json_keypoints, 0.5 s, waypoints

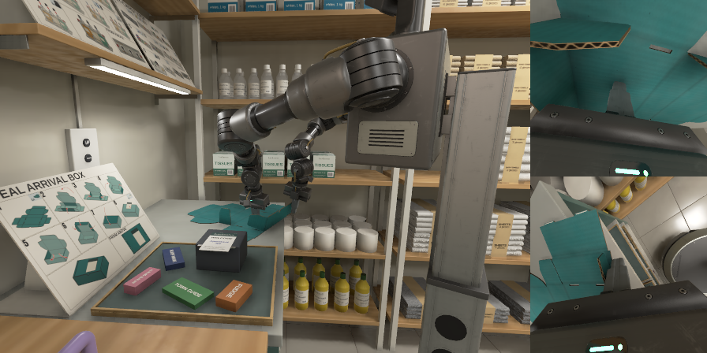R 485 -247 21, 25 -17 -95, -96 -14 -23, 0. L 558 -59 17, 12 -30 -95, 99 13 9, 0. Base. Camera -81 819 396, 55 -81 -18, -83 -56 1
{"right": {"points": [454.7, -226.3, 135.8, 494.4, -245.2, 23.7, 475.2, -248.0, 19.2]}, "left": {"points": [543.3, -23.6, 130.8, 567.9, -58.1, 18.1, 548.1, -60.7, 16.3]}, "base": [0.0, 0.0, 0.000]}

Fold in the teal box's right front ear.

{"right": {"points": [496.0, -202.8, 132.8, 545.9, -199.5, 23.3, 526.8, -201.5, 16.4]}, "left": {"points": [543.7, -24.9, 121.8, 567.9, -59.4, 9.0, 547.7, -62.0, 7.3]}}
